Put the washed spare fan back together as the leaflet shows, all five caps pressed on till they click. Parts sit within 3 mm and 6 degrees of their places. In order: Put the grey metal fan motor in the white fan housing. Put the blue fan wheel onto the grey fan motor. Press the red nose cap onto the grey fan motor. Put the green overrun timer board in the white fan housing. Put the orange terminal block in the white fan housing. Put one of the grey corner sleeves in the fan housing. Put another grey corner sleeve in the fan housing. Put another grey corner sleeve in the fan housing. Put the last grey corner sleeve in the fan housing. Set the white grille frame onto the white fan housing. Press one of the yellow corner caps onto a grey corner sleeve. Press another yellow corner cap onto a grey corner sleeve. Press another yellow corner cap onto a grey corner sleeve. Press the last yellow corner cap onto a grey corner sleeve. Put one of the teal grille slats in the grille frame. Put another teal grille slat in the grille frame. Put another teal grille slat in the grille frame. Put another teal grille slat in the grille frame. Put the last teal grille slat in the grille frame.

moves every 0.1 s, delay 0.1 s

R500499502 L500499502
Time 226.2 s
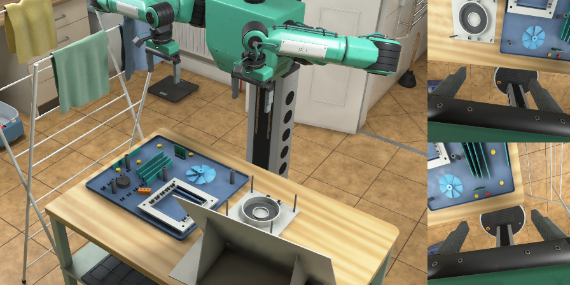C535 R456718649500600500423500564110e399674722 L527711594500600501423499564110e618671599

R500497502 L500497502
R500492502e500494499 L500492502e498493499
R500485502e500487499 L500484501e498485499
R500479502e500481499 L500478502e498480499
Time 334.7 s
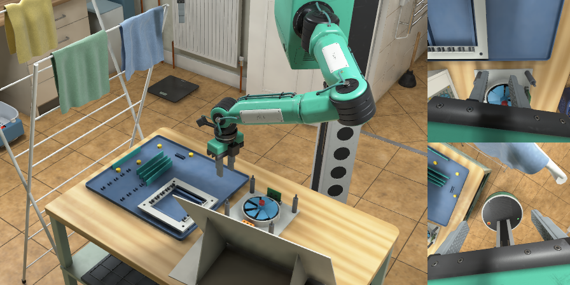C535 R469685702500600500493500600110e482642793 L502761575501600500571499571036e577673537

L454496513500490501500e446495506
L464500510500492500500
L480508506500495500500
L493509503
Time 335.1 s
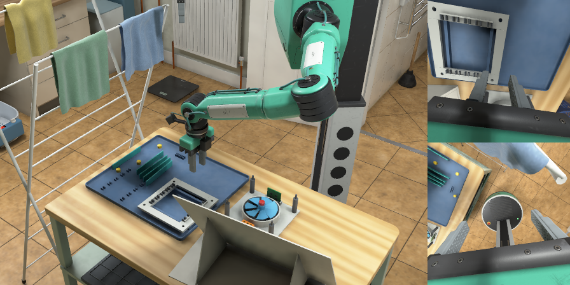C535 R469685702500600500493500600110e482642793 L484761579501600500560499580036e559672539

L499504501
hold
hold
hold
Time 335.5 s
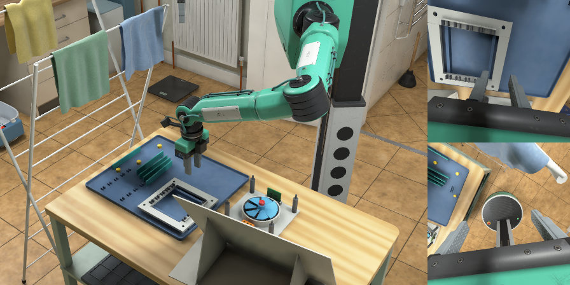C535 R469685702500600500493500600110e482642793 L483764579501600500560499580036e558672540

hold
hold
L502508501
L502518502
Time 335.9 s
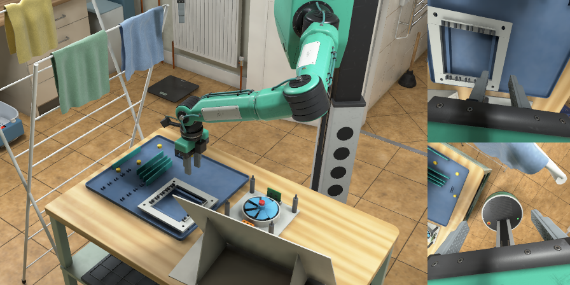C535 R469685702500600500493500600110e482642793 L483764579501600500560499580036e557672540

L502529503
L501536503
L501535502
L501528501
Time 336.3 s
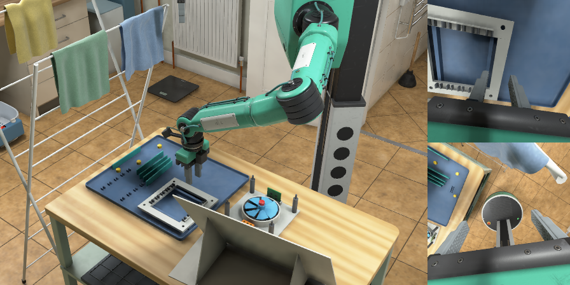C535 R469685702500600500493500600110e482642793 L483778580501600500560499580036e552677542

L502519501e488503504
L502511502e491501503
L500504501
hold
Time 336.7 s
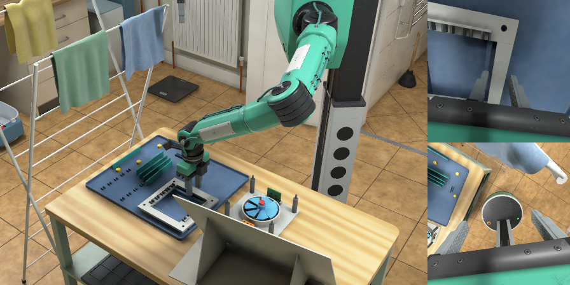C535 R469685702500600500493500600110e482642793 L483786580501600500560499580036e549678543

hold
L501498501500500501478
hold
hold
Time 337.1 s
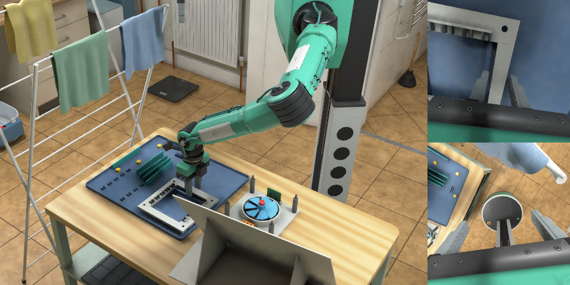C535 R469685702500600500493500600110e482642793 L483786580500600500560500580024e549678542

L501499501
hold
hold
L501491501
L501482501
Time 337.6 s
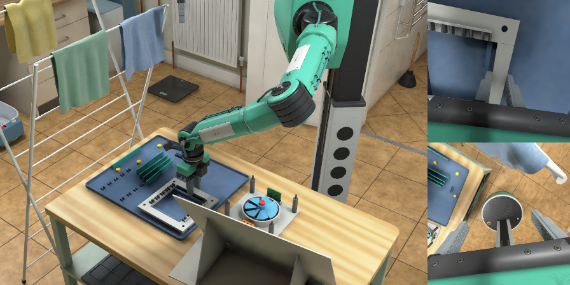C535 R469685702500600500493500600110e482642793 L483785580500600500560500580024e550678542

L501469501
L503461502499500500500
L516465505
L531474508
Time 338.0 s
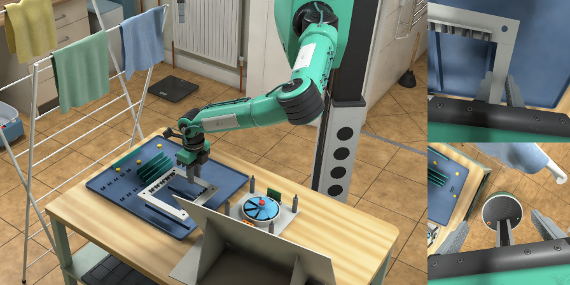C535 R469685702500600500493500600110e482642793 L486771581500600500560500580024e558674540

L543485507
L550493504500499500500
L553497500
L553497497
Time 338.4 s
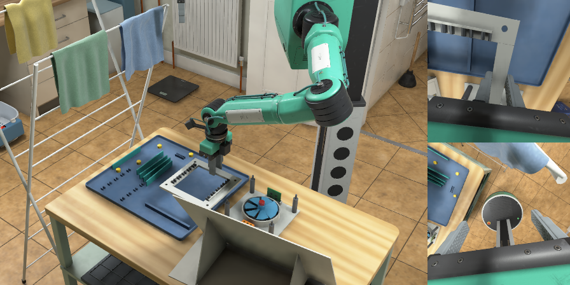C535 R469685702500600500493500600110e482642793 L506767582500600500559500581024e577674537

L553496495
L552496492e556497506
L551496490e559498510
L550496489e560496514
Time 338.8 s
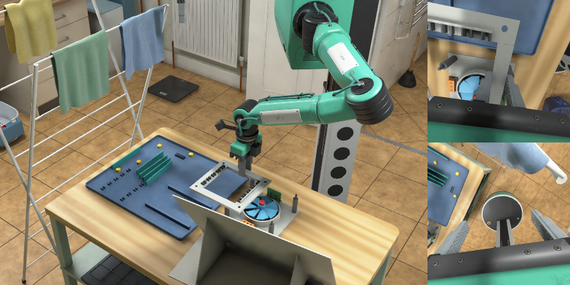C535 R469685702500600500493500600110e482642793 L529766579500600500559500581024e604672540

L548497489e557494516
L543499489e549494519
L529505493
L514509497500499500500
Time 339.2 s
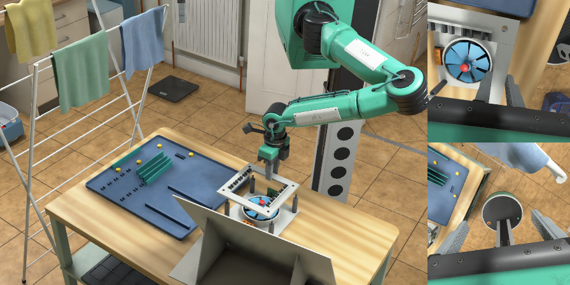C535 R470685702500600500493500600110e482642793 L547767575500600500559500581024e625670547

L505507499
hold
L501498501499500500500
hold
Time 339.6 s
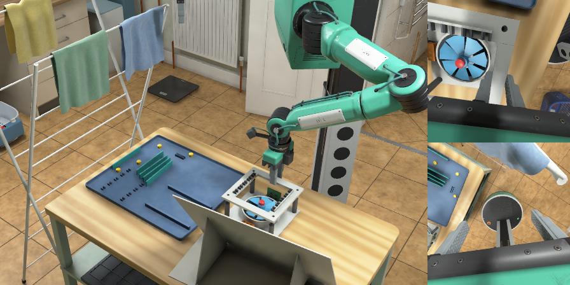C535 R469685702500600500493500600110e482642793 L548769574501600500558499581024e625669547

L501498501
hold
hold
hold
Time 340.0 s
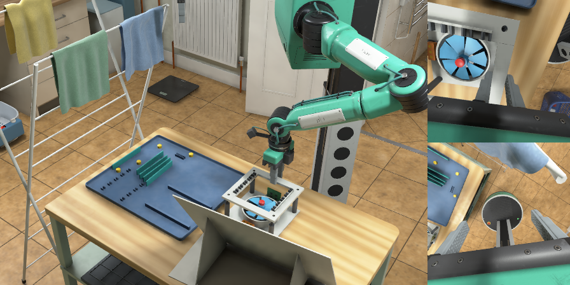C535 R469685702500600500493500600110e482642793 L549769574501600500558499581024e625669547

L500499501
hold
hold
hold
L499500501
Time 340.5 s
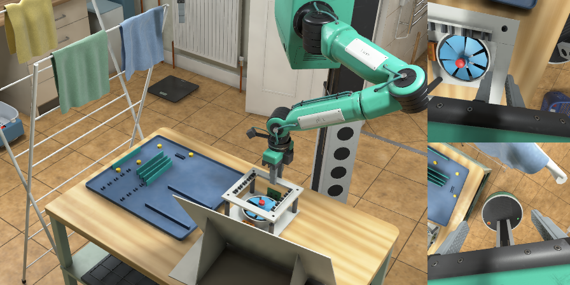C535 R469685702500600500493500600110e482642793 L548769574501600500558499581024e624669547

L499501501
L499501501
L500501501
L501502501
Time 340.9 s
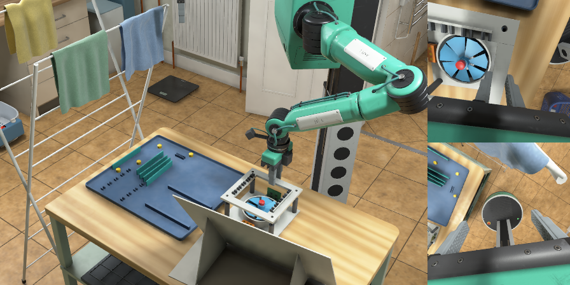C535 R469685702500600500493500600110e482642793 L547770574501600500558499581024e623670546

L502503501
L501504501
L501504501
L501504500
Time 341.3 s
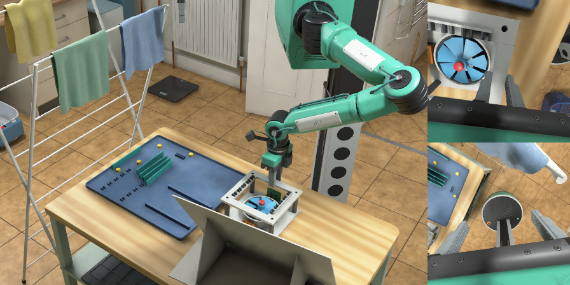C535 R469685702500600500493500600110e482642793 L548772574501600500558500581024e621670545

L501504500
L501504501
L501504502
L501504501
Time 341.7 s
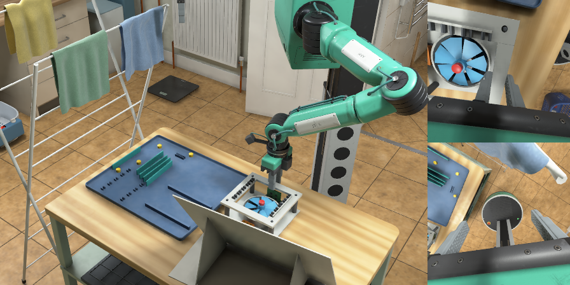C535 R469685702500600500493500600110e482642793 L548775574501600500558499581024e619670545

L500503501
L501501501
L501498501
hold
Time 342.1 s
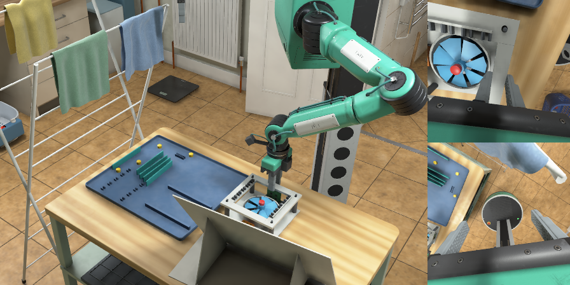C535 R469685702500600500493500600110e482642793 L548775574501600500558500581024e619670544

hold
L501499501
hold
hold
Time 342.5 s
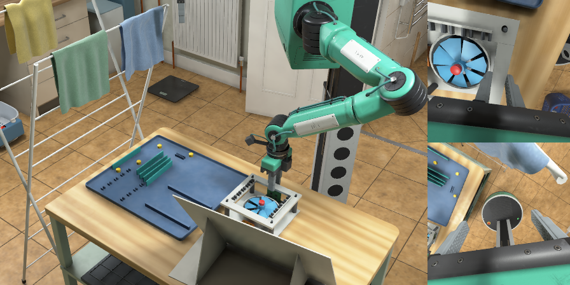C535 R469685702500600500493500600110e482642793 L548776574501600500558500581024e619670544

L501499501500500500510
L501499501500500500509
hold
hold
L501495501
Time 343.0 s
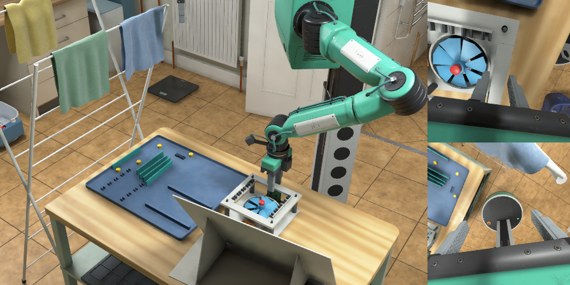C535 R469685702500600500493500600110e482642793 L548776574501600500558500581033e619670544

L501488501
L499480502500499500500
L495472506500497500500
L486473514499491500500
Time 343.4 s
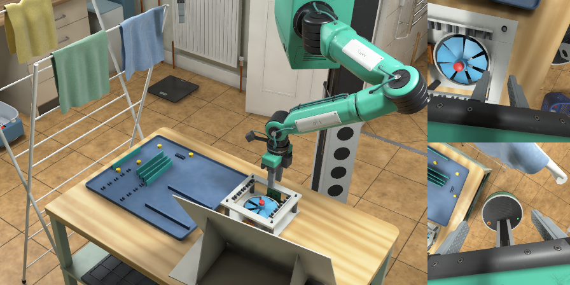C535 R469685702500600500493500600110e482642793 L547769574501600500557499582033e622669546

Re499502499 L474486525499483500500e468511487
L465497532500478500500
L462501533500476500500
L464501534500476500496
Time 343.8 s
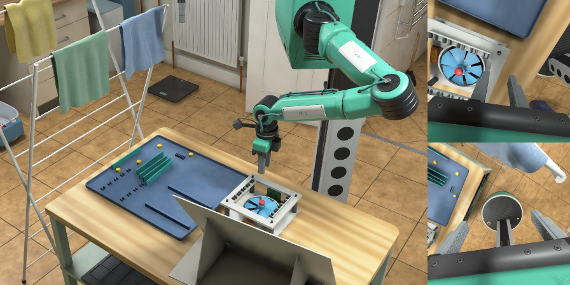C535 R469685702500600500493500600110e482642793 L534764585501600499533500594033e601673539

L465501534501476500500
L465500534501476500500
L465500534500477500500
L464501534500477501500
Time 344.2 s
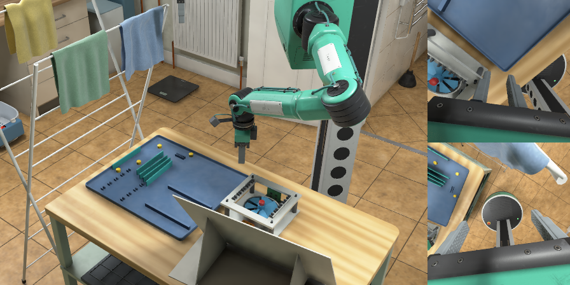C535 R469685702500600500493500600110e482642793 L518765600501600500497500600029e571674538

L464501534500476501500e435501513
L464501534500476500500e436498517
L463501534500476500500
L464501534500476501500
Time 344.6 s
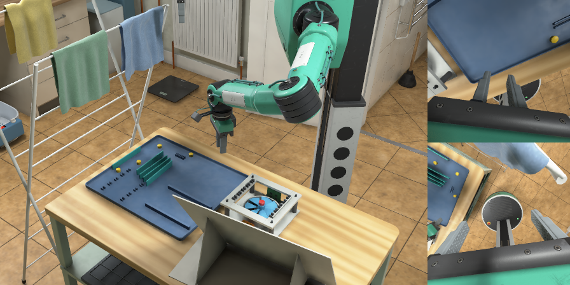C535 R469685702500600500493500600110e482642793 L501766614501600499462501592029e543674545

L464500534500476501500
L465502533501477501500
L467507531501478500500
L474515524500482500500e467509524
